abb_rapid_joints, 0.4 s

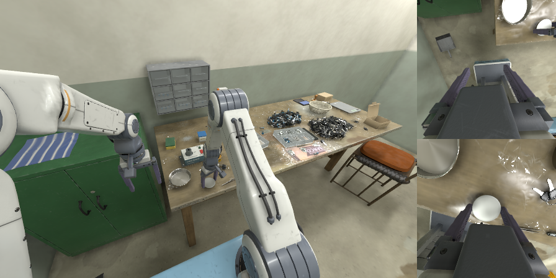R joints 6 53 107 5 16 -25, 711 -221 784, 7 2 -100, 25 -97 0, 67. L joints -21 18 114 0 48 21, 630 52 1011, 0 0 -100, 0 -100 0, 80. Torso joints 718. Camera 241 -32 1472, 73 -29 -62, -37 -93 0
T_ROB_R: MoveAbsJ [5.6,52.9,107.1,4.7,16.4,-24.8], vmax, fine, tool0;
T_ROB_R: g_MoveTo 67.4;
T_ROB_L: MoveAbsJ [-20.7,17.6,114.1,0.0,48.4,20.7], vmax, fine, tool0;
T_ROB_L: g_MoveTo 80.0;
Set_torso [718.3];

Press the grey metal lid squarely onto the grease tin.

T_ROB_R: MoveAbsJ [10.4,53.7,88.9,2.9,34.0,-27.5], vmax, fine, tool0;
T_ROB_R: g_MoveTo 57.4;
